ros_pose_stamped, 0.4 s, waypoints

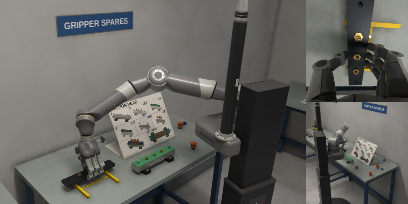R 326 658 901, -3 -2 -100, -96 -27 4, 48, tips 0 -36 175, 30 35 178, 0 35 178, -30 35 177. Base. Camera -958 1033 1799, 81 -46 -37, -48 -88 3
pose: {position: {x: 0.3259, y: 0.6584, z: 0.9009}, orientation: {x: 0.797, y: -0.604, z: -0.009, w: 0.016}}
gripper: {position: 0.0477}
thumb: {thumb_x: 0.0000, thumb_y: -0.0361, thumb_z: 0.1749}
index: {index_x: 0.0303, index_y: 0.0349, index_z: 0.1778}
middle: {middle_x: 0.0000, middle_y: 0.0349, middle_z: 0.1775}
ring: {ring_x: -0.0303, ring_y: 0.0348, ring_z: 0.1775}
base: {forward: 0.0000, left: 0.0000, turn_left: 0.000}

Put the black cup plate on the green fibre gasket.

pose: {position: {x: 0.3239, y: 0.5984, z: 0.9641}, orientation: {x: 0.797, y: -0.604, z: -0.015, w: 0.017}}
gripper: {position: 0.0336}
thumb: {thumb_x: 0.0000, thumb_y: -0.0074, thumb_z: 0.1651}
index: {index_x: 0.0303, index_y: 0.0187, index_z: 0.1742}
middle: {middle_x: 0.0000, middle_y: 0.0185, middle_z: 0.1736}
ring: {ring_x: -0.0303, ring_y: 0.0184, ring_z: 0.1736}
base: {forward: 0.0000, left: 0.0000, turn_left: -0.001}
